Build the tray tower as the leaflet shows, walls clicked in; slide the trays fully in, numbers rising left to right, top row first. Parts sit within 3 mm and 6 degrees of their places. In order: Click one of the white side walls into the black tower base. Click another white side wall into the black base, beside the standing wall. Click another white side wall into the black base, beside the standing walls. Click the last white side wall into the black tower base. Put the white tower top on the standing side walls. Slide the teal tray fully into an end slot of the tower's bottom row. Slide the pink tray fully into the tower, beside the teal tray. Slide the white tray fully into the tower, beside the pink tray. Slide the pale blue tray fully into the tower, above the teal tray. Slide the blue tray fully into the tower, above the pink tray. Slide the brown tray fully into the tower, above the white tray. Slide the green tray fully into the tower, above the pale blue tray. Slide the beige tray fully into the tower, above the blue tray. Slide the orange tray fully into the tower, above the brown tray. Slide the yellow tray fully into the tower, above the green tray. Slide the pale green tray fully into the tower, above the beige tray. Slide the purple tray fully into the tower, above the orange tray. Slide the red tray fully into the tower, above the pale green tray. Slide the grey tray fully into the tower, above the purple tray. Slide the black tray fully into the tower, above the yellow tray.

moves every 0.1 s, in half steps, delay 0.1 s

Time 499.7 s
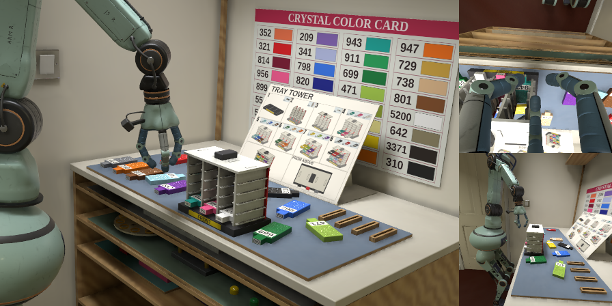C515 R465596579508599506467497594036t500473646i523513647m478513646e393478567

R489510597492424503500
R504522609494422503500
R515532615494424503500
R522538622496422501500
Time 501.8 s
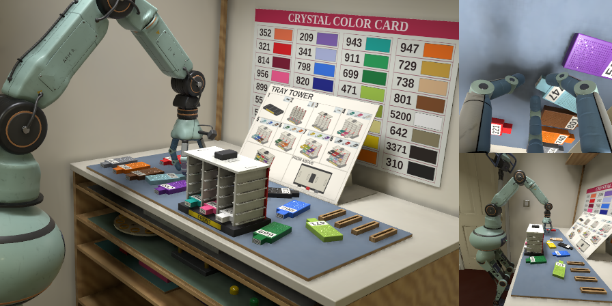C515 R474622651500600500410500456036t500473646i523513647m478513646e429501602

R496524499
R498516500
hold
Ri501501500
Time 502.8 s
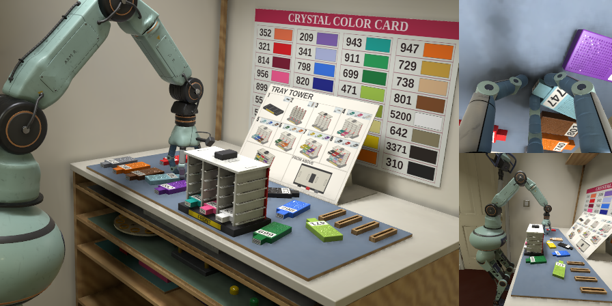C515 R472626650499600500411499455026t500481647i519510647m480510648e430503604

Rt500508496i489495494m514494493
Rt500514492i479490487m524489486
R500504498t500519489i474487482m529486481
Rt500513492
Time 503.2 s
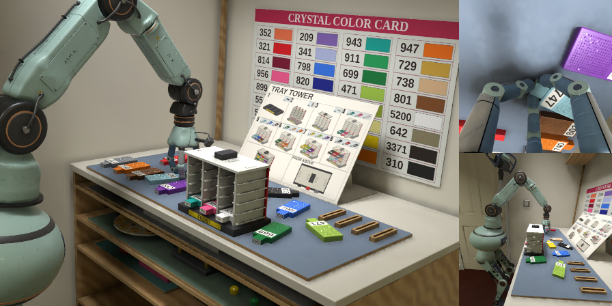C515 R472626650499600500411499455014t500491643i517506646m482505646e429503604

Rt500511493i474489484m527489483
Rt500511494m527490484
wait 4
R500500500
R500494500
R500484498500502500500
R497470490500508500500
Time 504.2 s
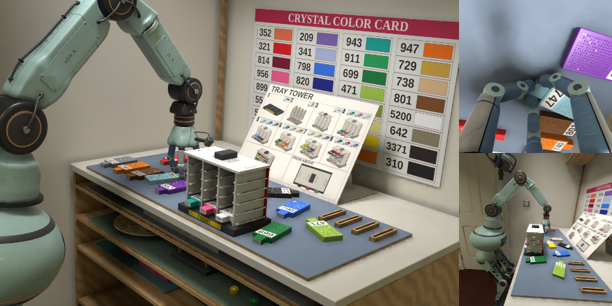C515 R472625650499600500410499455013t500491643i516505645m483505645e429503604

R493460479500518500500
R487450458500536498500i474490484m528491483
R482446439502552498500
R478444422502566500500
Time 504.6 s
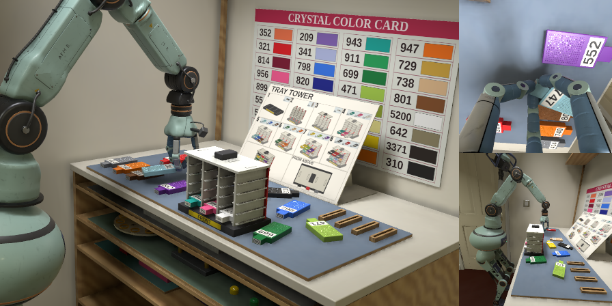C515 R470616643500600501403501474013t500491642i516506645m483505645e425496598

R474446410502576500500
R474448406502580500500
R474452406502580502500
R479462398502580502500
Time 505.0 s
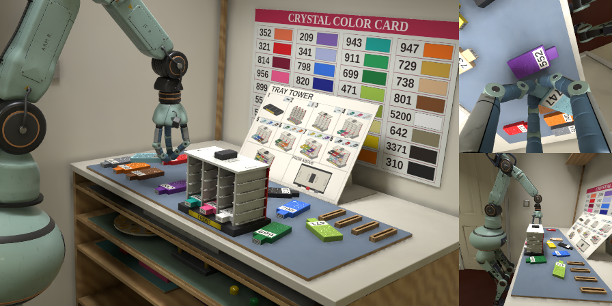C515 R464604624502600503405501531013t500492642i516506645m483505645e413485583

R485478389502580502500
R490496382504578503500
R495510374504580503500t500510494i473491484
R499516369502580502500
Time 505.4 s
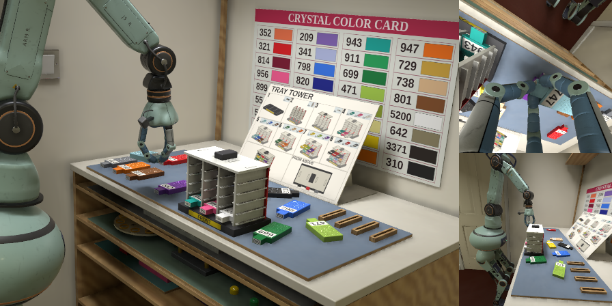C515 R461601600503600505439498579013t500492642i516506645m483505645e401480571

R499518371502580502500
R499518373504580503500
R500518381504580501500
R502516409504580503500
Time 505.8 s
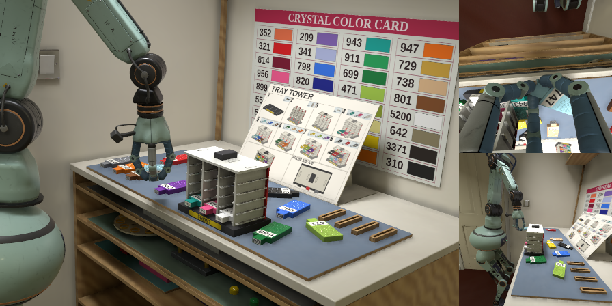C515 R460604572505600507495493600013t500492642i516506645m483505645e397479567

R507514436506580503500
R509514465506574503500
R510514485506566503500
R512518498504550501500
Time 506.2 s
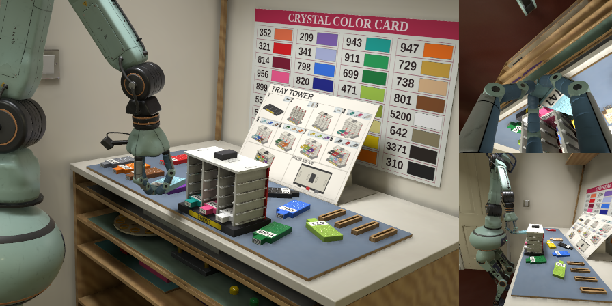C515 R461607561507599508550489586013t500492642i516506645m483505645e400479567

R512524502502534500500m529491483
R508522503502518500500
R504516503
R500510500
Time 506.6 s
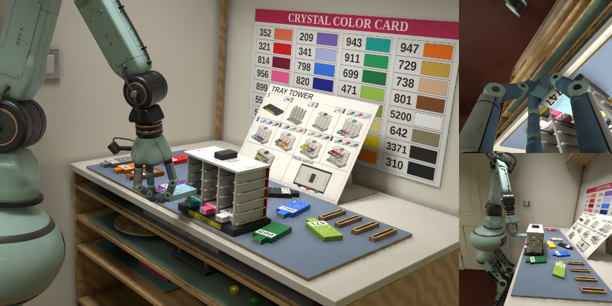C515 R464612561508599509568488572013t500492642i516506645m483506646e406480566

R500502500500500500500t500509495i472492484
hold
hold
hold
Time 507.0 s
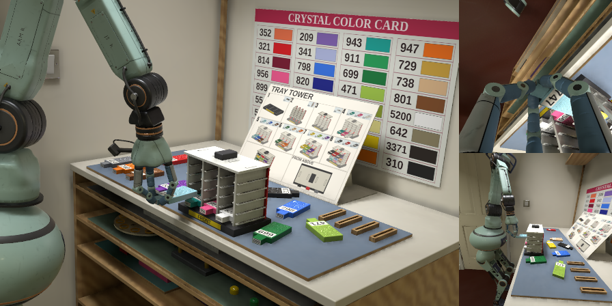C515 R464613561508599508568488572013t500492642i516506645m483506646e407481566

R502502500500498498500
R506504501500496498500
R510504501i472491483m530492483
R512500502
R510500501
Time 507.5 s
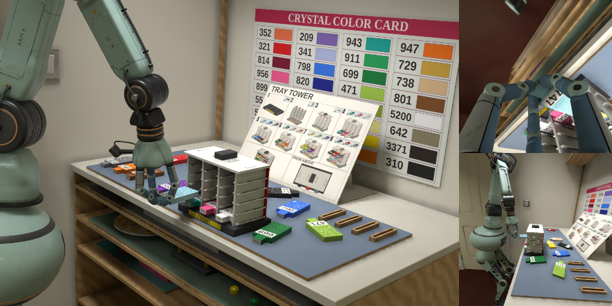C515 R465613561509599509567488574013t500492642i516506645m483506646e408481566

R510500501m530492482
R512500502
R507498505
R503500508500502500500m530491482
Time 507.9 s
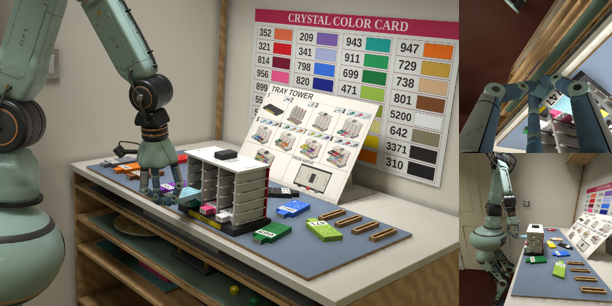C515 R467613561508599509567488574013t500492642i516506645m483506646e410482566

R499500508500504500500t500508496
hold
hold
R501500506500502500500
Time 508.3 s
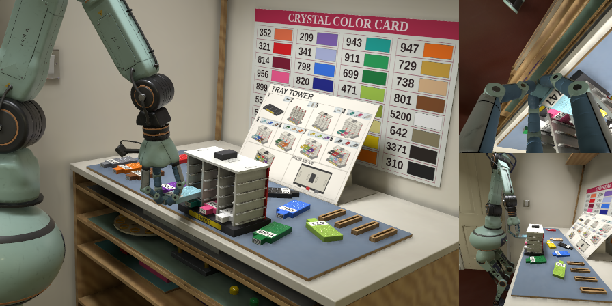C515 R467613563508599508568488572013t500492642i516506645m483506646e410481566

R504500513502506500500i471492482
R509502521502512498500
R514502528502514498500
R522502533504510499500
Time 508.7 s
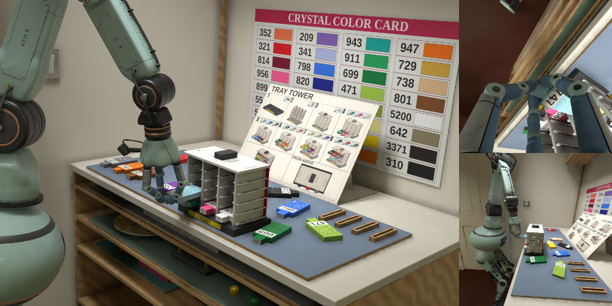C515 R469613565509599509571487569013t500492642i516506645m483506646e410482567

R530502534
R529502528502502498500
R520502519t500507496
R509500509502500498500
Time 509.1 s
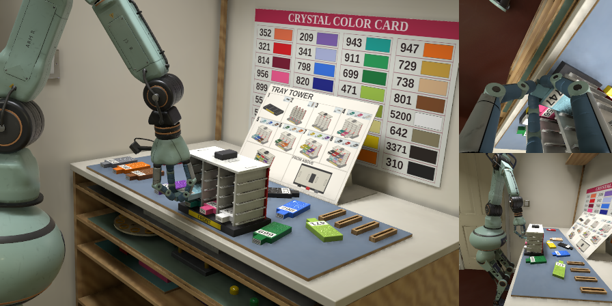C515 R474614572510599510575486565013t500492642i516507645m483506646e414483568

hold
hold
hold
R502500502t500504498i485495493m516495493
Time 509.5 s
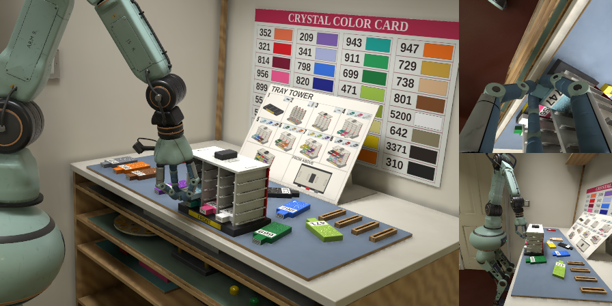C515 R475614573511599510575485565013t500492642i516506645m483506646e415483568

R505500505t500501500i499500500m501500500
R507500505t500498500i502501500m498501500
R505500505t500496500i503502500m497502500
R503500504t500488501i506505499m494505499
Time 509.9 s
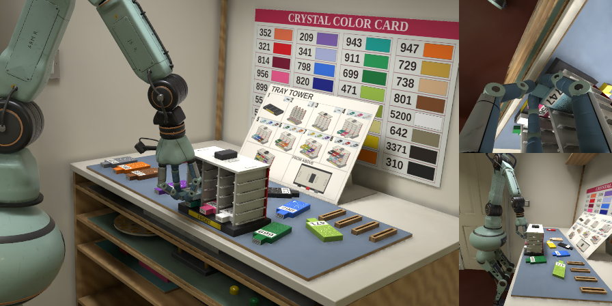C515 R477614574511599510574485565017t500491643i519507646m480507647e415483568

Rt500486503i507506500m494506500
R493502491t500489503i503504501m497505500
R483504478t500494502m500502500
R479502473502500498500t500497501
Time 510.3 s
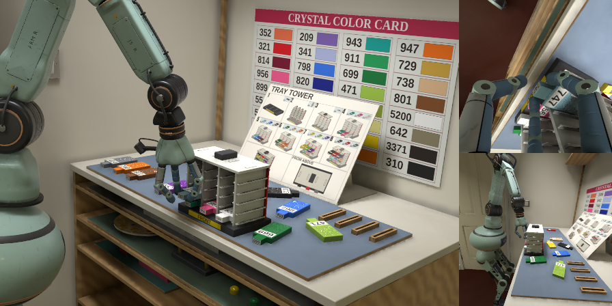C515 R476614573511599511574485565036t500477646i524513646m476513646e415483568

R481500473503500496500m501500500
R488500484t500498501
hold
Rt500499500
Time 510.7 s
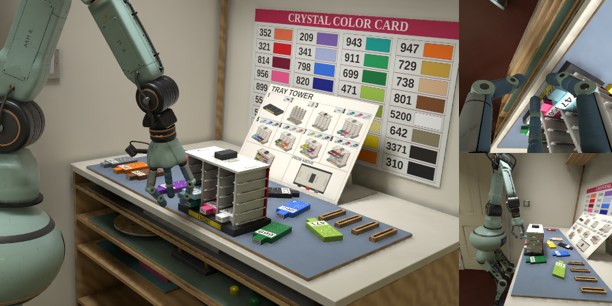C515 R472614569513598512574482565037t500474647i523513647m477513646e413482567

hold
R502500498
R510500489500500498500
R519500482502500498500
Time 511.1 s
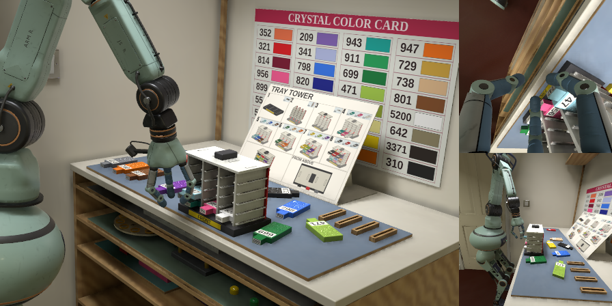C515 R473614568513598512574482565037t500473646i523513647m477513646e413482567

R523500493502500498500
R525500507
R524500515
R520500517
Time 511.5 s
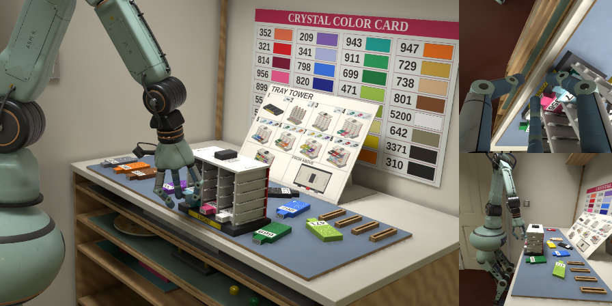C515 R478614568514598513574481565037t500473646i523513647m477513646e416483566

R515500512
R509500507
hold
Ri500501500
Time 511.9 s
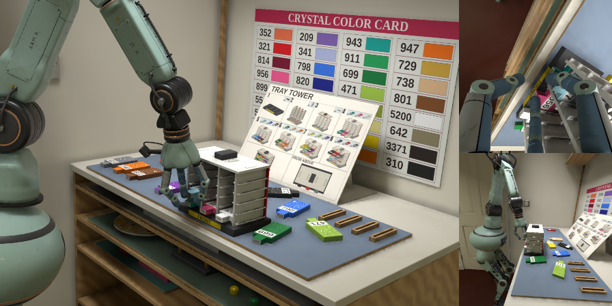C515 R481615570514598513574481565037t500473646i523512647m477513646e418484567

Ri500502500
hold
R500498500i500503500
R497494496
R493484491498502502500
R496460487496504503500
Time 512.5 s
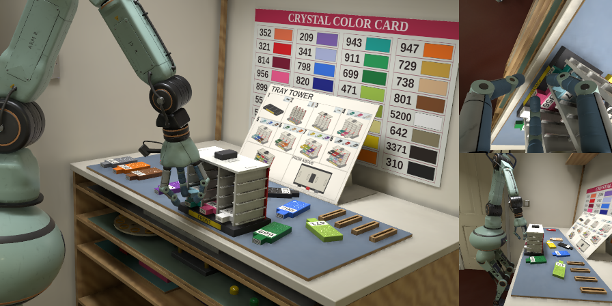C515 R480613569514598513574481565037t500473646i523514646m477513646e417484567

R502432482495506507500i500499500
R515402482490510511500
R528384486486512512500
R545390498486506512500
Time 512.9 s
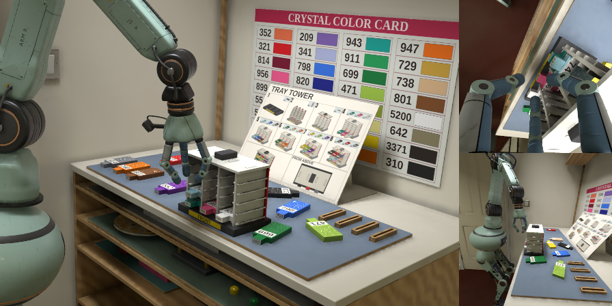C515 R482596566509599507579489561037t500473646i523514646m477513646e408481567

R561410512486496512500
R583444529484482512500
R605474546484470514500
R619494560486462514500
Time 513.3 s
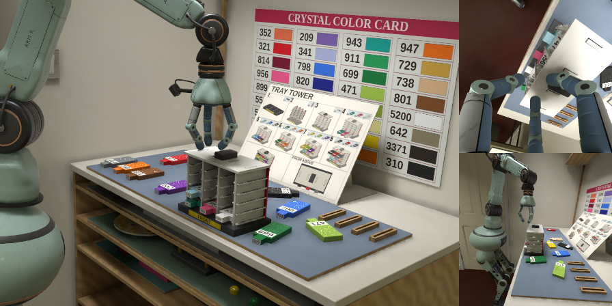C515 R497579569500600496574503567037t500473646i523513646m477513646e413483568

R622506565488458515500
R621518563490460515500
R610530555490466515500
R588556536488480515500
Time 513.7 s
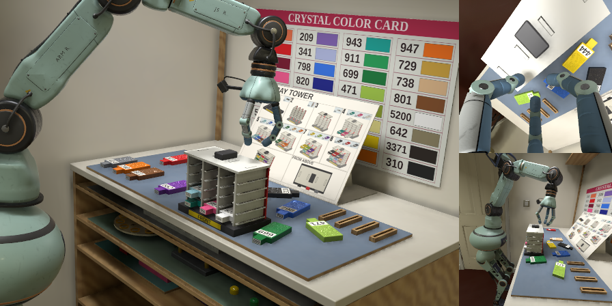C515 R522581581491599486551517584037t500473646i523513646m477513646e441498574

R569586515486496512500
R547612496485510508500
R530626484483518506500
R520614483486518502500
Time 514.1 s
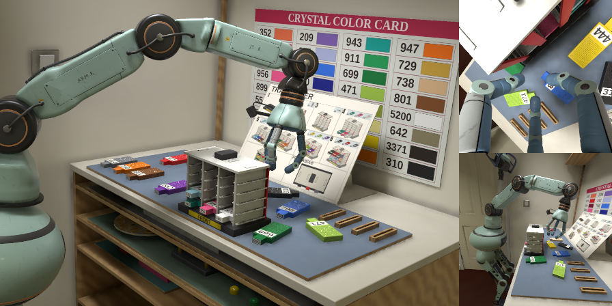C515 R535600583481595475549531582037t500473646i523513646m477513646e461522579

R514592488488514500500
R507562493
R503536496498502500500
R500514498
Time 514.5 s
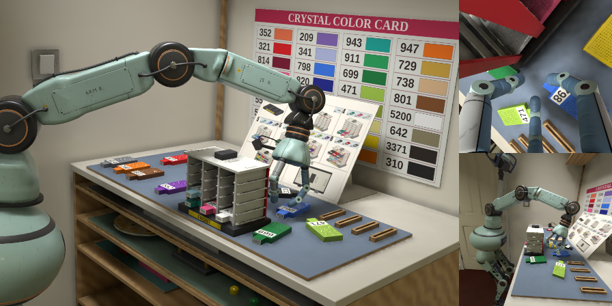C515 R538617580478593470555537575037t500473646i523513646m477513646e469537581

hold
hold
hold
R499506504
R501514506
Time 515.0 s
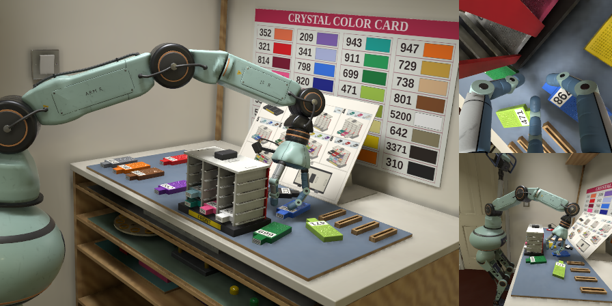C515 R538619580478593470555537575037t500473646i523513646m477513646e469538581

R501522506
R503526508
R507522511
R510514515
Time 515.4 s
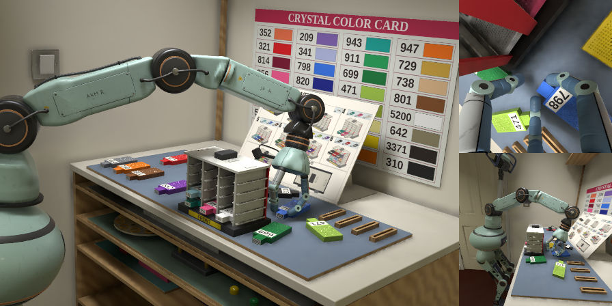C515 R538623582478593470555537575037t500473646i523513646m477513646e470540581

R512506518502500498500
R513504520509498493500
R510506513527498481500
R503508504540500473500
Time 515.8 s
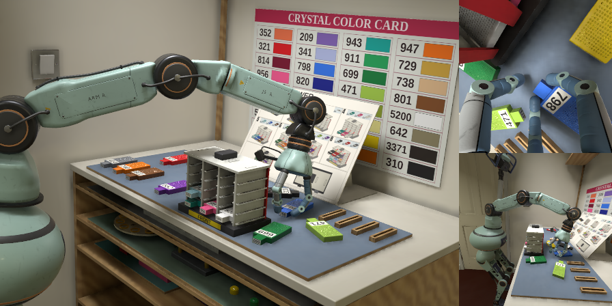C515 R541625586482595475556531577037t500473646i523513646m476512646e471544582

R498504498538500473500
R499504496529500480500
R500502498516500488500
hold
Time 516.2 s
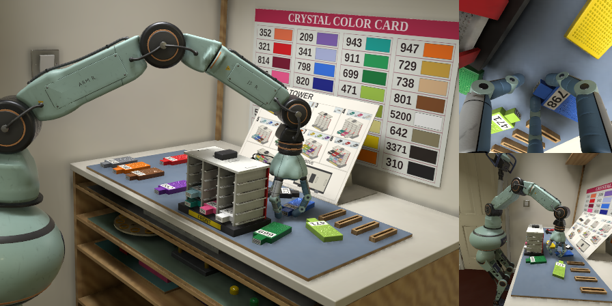C515 R541626586499600499559502581037t500473646i523512646m477513646e465526576

hold
R502500502t500506500i496498500m504498500
R503500506t500512500i490495500m510495500
Rt500512500
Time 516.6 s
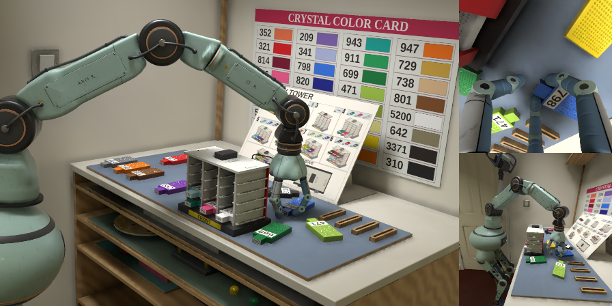C515 R541626587500600500559500581032t500477646i521512646m478512646e464525576

R501500504t500505500i491495500m509495500
Rt500502500i498500499m502500499
Rt500504498i491497496m509497496
R500504500t500511494i482492490m518492490
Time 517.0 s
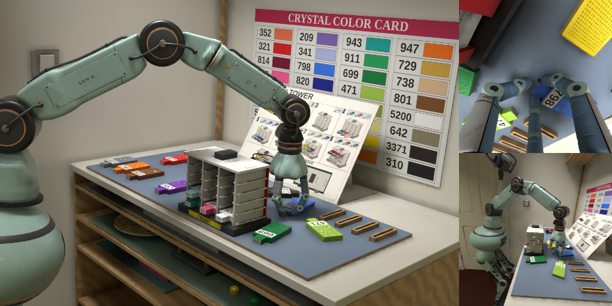C515 R542626587500600500559500581021t500485647i518508648m481509648e464525576

Rt500517490i474487483m527487483
Rt500515491i473487482m528487482
Rt500513492
Ri473489483m527489483
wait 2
R500498500t500512493
R500492500
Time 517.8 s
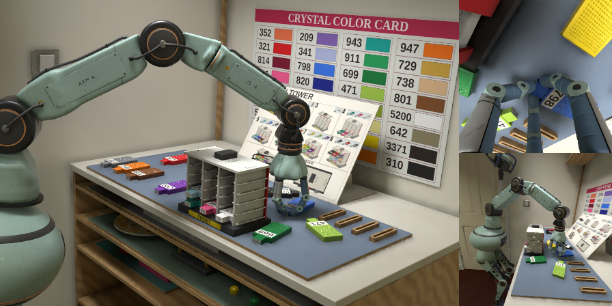C515 R542626587500600500559500581013t500492643i516506646m483506646e464525576

R500484500
R500466498
R501446496502498500500
R503420492502494498500
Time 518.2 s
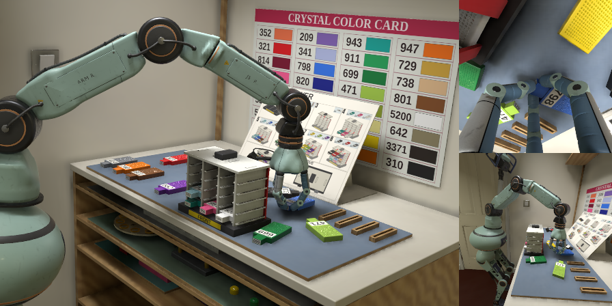C515 R542621587500600500559500581013t500492643i517506646m483506646e463524576

R504400488502490498500
R504386484502488498500i472490483m528490483
R497386477502488498500
R476402469502492498500
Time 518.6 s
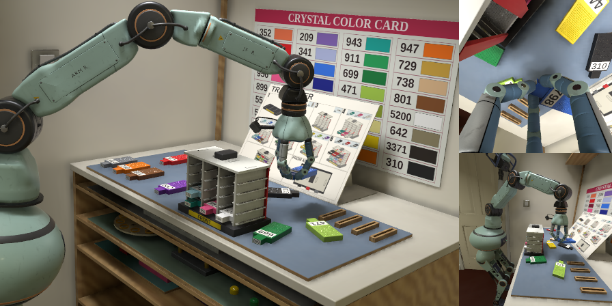C515 R543599584502600502552498585013t500492643i516506646m483506646e458516573

R451424459
R422450449502502500500
R401470438502504500500
R392480435502506500500
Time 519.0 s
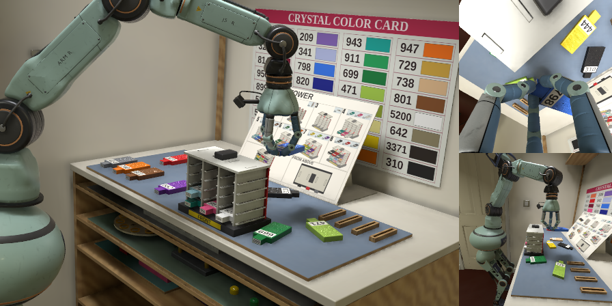C515 R530584575503600503551495586013t500492643i516506646m483506646e446502569

R388484433502508500500
R386486432502508500500
R386486432500508500500
R388486433500508502500t500511494m529491483
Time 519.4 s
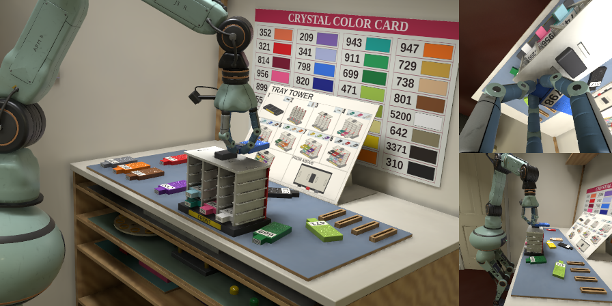C515 R505580561505600505556493583013t500492643i516506646m483506646e424487565

R388488435502508502500
R399502444502508500500
R411520456500508500500
R433554475502508502500i471490482m529490482
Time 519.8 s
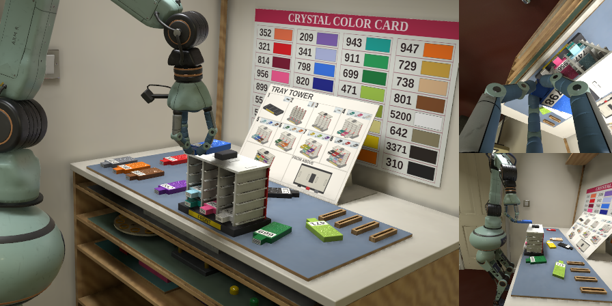C515 R482580548506600507561491579013t500492643i517506646m483507646e404480565

R455584492502510502500
R475602507502510500500
R488606517502508498500
R494594517502506498500
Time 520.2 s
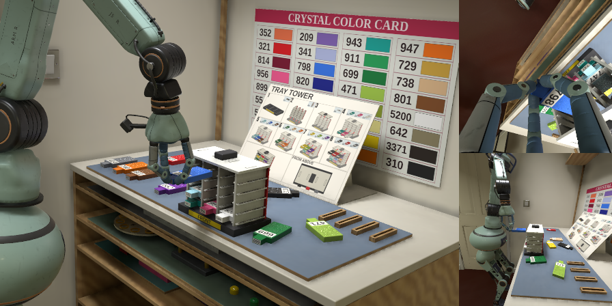C515 R473598547507599508566490574013t500492643i516506646m483507646e404480565

R498570512
R501544508
R501522504
R502508502
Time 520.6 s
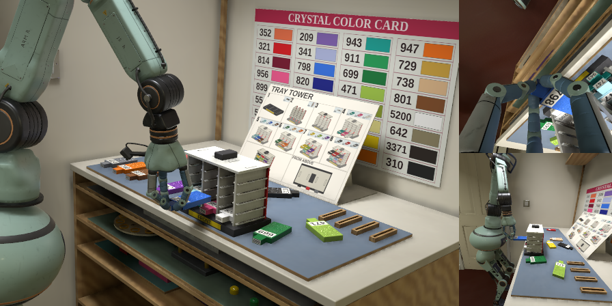C515 R473612549507599508567489573013t500492643i516506646m483507646e414483563

R500502500
Rt500510494i470491482m530491482
hold
R502500500
R504502503
R508502503502500498500
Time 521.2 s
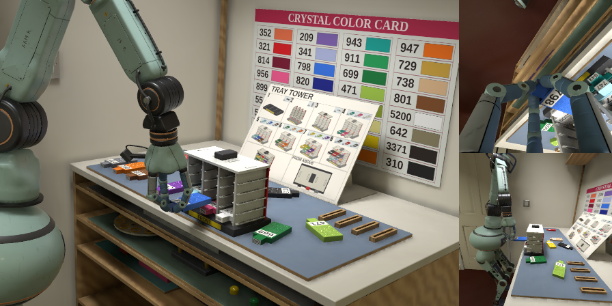C515 R473613549507599508567489573013t500492643i516507646m483507646e415483562

R512502504
R512502502
R510500501
R512498500t500509495
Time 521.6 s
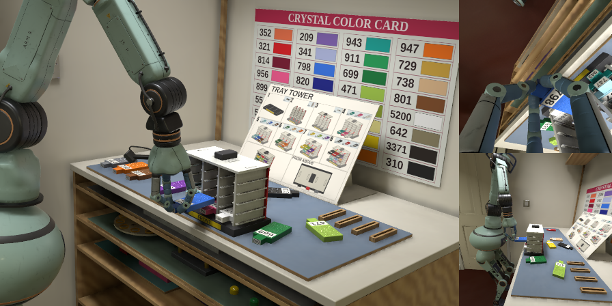C515 R475613550508599509567488573013t500492643i516507646m483507646e417484562

R512498500
R507500505500502500500
R503500508500504500500
R501500508
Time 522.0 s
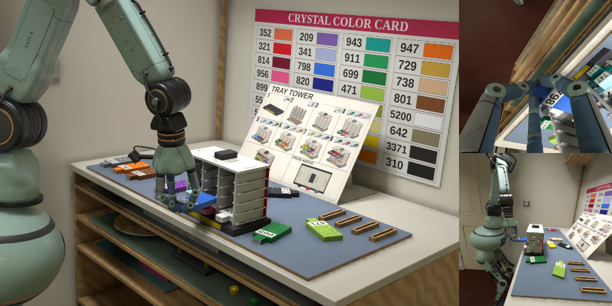C515 R477613551508599509568488573013t500492643i517506646m483507646e418484562

R499500504500502500500
hold
hold
R501500506500502500500t500508496i470492482
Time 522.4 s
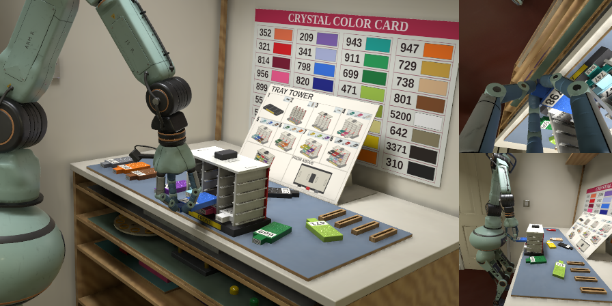C515 R477613552508599509569488572013t500492643i517507646m483507646e418484562

R504500513500506500500
R509500521502510500500
R514500528502512498500
R524502533502508498500
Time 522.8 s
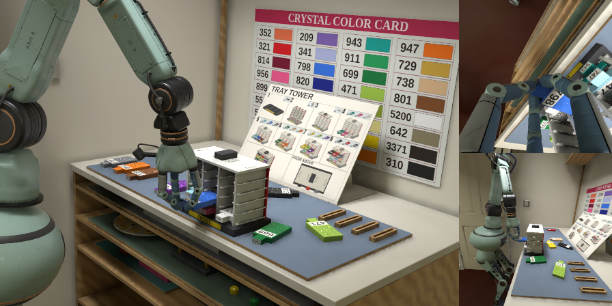C515 R479613555508599509573488568013t500492643i517507646m483507646e418484563

R530502534502504498500
R527502528502502498500
R520500519503500496500
R509500509
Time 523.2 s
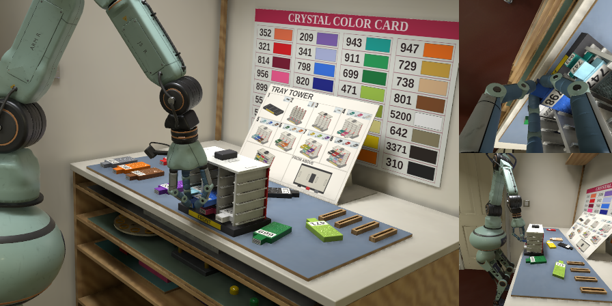C515 R484614561510599509575486565013t500492643i516507646m483507646e421485565

hold
hold
R504500503t500506497i478491487m522491487
R505500505t500502499i491498497m508497497
R505500505t500499500i501501500m499501500
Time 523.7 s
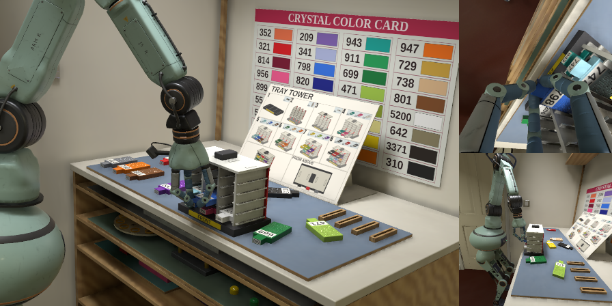C515 R485614562511599510574485565013t500492643i517506646m483507646e422486565

R505500505t500497500i503502500m498502500
R505500505t500495500i504502500m497503500
R502500500t500486502i507506500m493506500
R493502489t500486503i505506500m494506500
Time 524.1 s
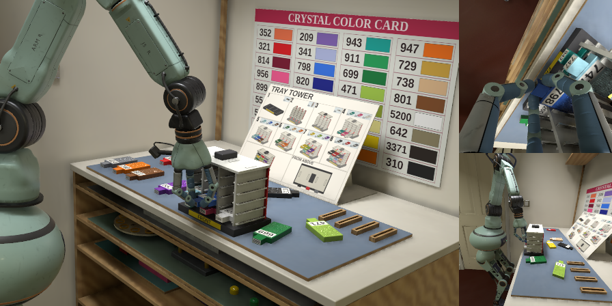C515 R486614563511599510574485565020t500489643i520508646m480508646e422486565

R485504480502500498500i502503500m498503500
R481504475503502496500t500495501m501501500
R481502475503500496500i499500500
R488500484
